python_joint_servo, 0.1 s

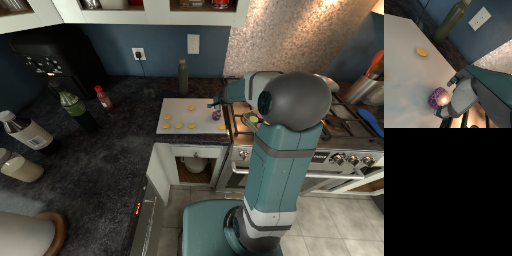R joints -2 19 111 13 -5, 613 32 976, 1 -5 -100, 99 10 0, 39, tips 15 10 124, 15 84 125, 6 43 74. Torso joints 592. Base. Head 0 50. Camera 17 173 1539, 64 0 -77, 0 -100 0
arm.servo_j([-0.036, 0.330, 1.942, 0.222, -0.082])
arm.gripper.move(0.039)
arm.move_thumb(0.015, 0.010, 0.124)
arm.move_index(0.015, 0.084, 0.125)
arm.move_middle(0.006, 0.043, 0.074)
torso.move(0.592)
base.move(0.000, 0.000, 0.000)
head.move(0.002, 0.873)

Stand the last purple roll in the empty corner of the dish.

arm.servo_j([-0.037, 0.356, 1.956, 0.181, -0.081])
arm.gripper.move(0.040)
arm.move_thumb(0.015, 0.009, 0.124)
